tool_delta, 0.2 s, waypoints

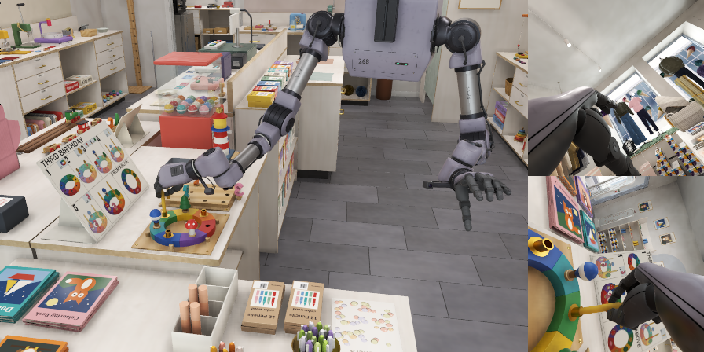R -330 673 1372, -45 75 49, -87 -25 -42, 0, tips 15 37 125, 21 59 126, 5 44 70, -11 41 62, -27 39 56. L 475 510 939, -8 45 -89, 3 89 45, 96, tips 15 12 123, 26 -105 124, 5 -106 125, -16 -106 122, -40 -102 103. Base. Camera 779, 0 41 91, 100 1 0

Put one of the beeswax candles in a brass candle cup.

R503499504500500500500t501504499i500495499r500500500l500500500 L499500500 B500500500
